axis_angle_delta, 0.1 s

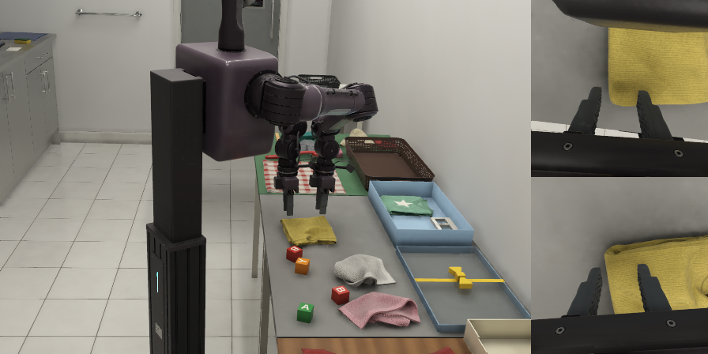R 438 42 858, -8 -7 -99, -37 -92 9, 38. L 334 84 859, 1 -10 -99, -38 -92 9, 38. Base. Camera -767 -1428 1705, 52 78 -37, 84 -54 4

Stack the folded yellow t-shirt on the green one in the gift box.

right position: 0.0 0.0 0.0; rotation: -0.04 -0.79 -0.61 0.1
left position: 0.0 0.0 0.0
base: 0.0 0.0 0.0
